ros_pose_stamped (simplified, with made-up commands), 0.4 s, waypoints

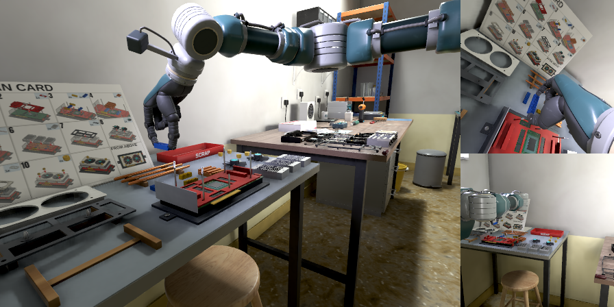R 601 190 129, 0 0 -100, 100 2 0, 29, tips 15 17 124, 15 77 125, 6 44 65, -10 41 57, -21 40 52. Base. Camera 150 474 213, 66 -72 -22, -74 -67 -3
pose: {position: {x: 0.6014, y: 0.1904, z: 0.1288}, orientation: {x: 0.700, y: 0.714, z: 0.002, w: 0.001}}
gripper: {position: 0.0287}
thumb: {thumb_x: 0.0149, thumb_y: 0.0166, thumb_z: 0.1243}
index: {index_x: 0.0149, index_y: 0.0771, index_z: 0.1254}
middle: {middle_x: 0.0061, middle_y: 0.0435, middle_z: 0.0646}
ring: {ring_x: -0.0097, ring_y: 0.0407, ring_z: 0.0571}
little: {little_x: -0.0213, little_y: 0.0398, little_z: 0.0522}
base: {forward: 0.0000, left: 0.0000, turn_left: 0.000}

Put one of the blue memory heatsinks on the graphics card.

pose: {position: {x: 0.5378, y: 0.1493, z: 0.0885}, orientation: {x: 0.686, y: 0.728, z: -0.003, w: -0.001}}
gripper: {position: 0.0140}
thumb: {thumb_x: 0.0155, thumb_y: 0.0254, thumb_z: 0.1233}
index: {index_x: 0.0158, index_y: 0.0687, index_z: 0.1246}
middle: {middle_x: 0.0061, middle_y: 0.0445, middle_z: 0.0630}
ring: {ring_x: -0.0102, ring_y: 0.0424, ring_z: 0.0560}
little: {little_x: -0.0214, little_y: 0.0412, little_z: 0.0510}
